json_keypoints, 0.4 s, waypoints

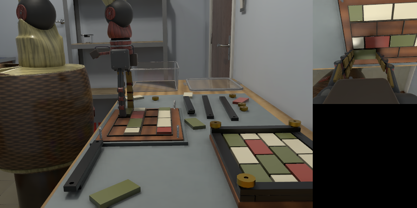R 280 -273 47, 0 -1 -100, -31 -95 0, 75. Camera 140 -1132 268, 26 93 -24, 96 -28 -3
{"arm": {"points": [279.8, -272.6, 167.3, 294.9, -228.3, 47.1, 265.4, -318.3, 47.5]}}

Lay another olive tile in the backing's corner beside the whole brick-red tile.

{"arm": {"points": [279.2, -273.9, 166.9, 297.6, -222.1, 47.0, 262.5, -326.1, 46.9]}}
